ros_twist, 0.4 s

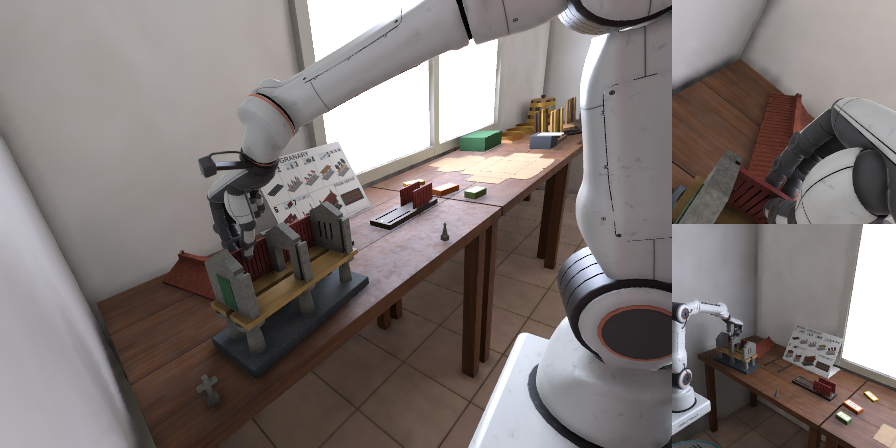R 644 161 987, 6 2 -100, 100 -1 6, 7, tips 21 52 176, 33 80 178, 10 80 178, -14 61 79, -31 59 72. Base. Camera 87 458 1255, 64 -67 -38, -75 -65 -13

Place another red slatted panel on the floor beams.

twist: {linear: {x: 0.006, y: -0.026, z: 0.121}, angular: {x: 0.00, y: 0.00, z: 0.00}}
gripper: {position: 0.021}
thumb: {thumb_x: 0.000, thumb_y: -0.011, thumb_z: 0.000}
index: {index_x: 0.000, index_y: 0.012, index_z: 0.000}
middle: {middle_x: -0.001, middle_y: 0.010, middle_z: 0.000}
ring: {ring_x: 0.001, ring_y: -0.007, ring_z: 0.020}
little: {little_x: 0.001, little_y: -0.009, little_z: 0.021}
cmd_vel: {linear: {x: 0.000, y: 0.000}, angular: {z: 0.000}}
